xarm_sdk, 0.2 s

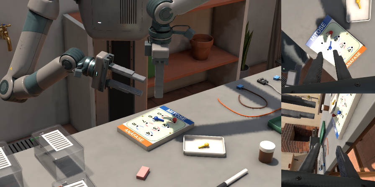R 414 95 869, 34 92 -19, -7 -18 -98, 44. L 539 155 921, 0 0 -100, 100 0 0, 28. Camera 1797 124 1607, -87 -2 -49, -3 100 1
right.set_servo_cartesian([413.9, 95.4, 868.7, -101.2, 0.2, -20.1])
right.set_gripper_position(291)
left.set_servo_cartesian([539.3, 154.7, 921.0, -179.7, -0.1, 89.9])
left.set_gripper_position(186)

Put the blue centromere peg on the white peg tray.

right.set_servo_cartesian([413.8, 95.3, 868.7, -101.2, 0.2, -20.2])
left.set_servo_cartesian([541.3, 153.2, 903.1, -179.7, -0.1, 87.9])
left.set_gripper_position(206)
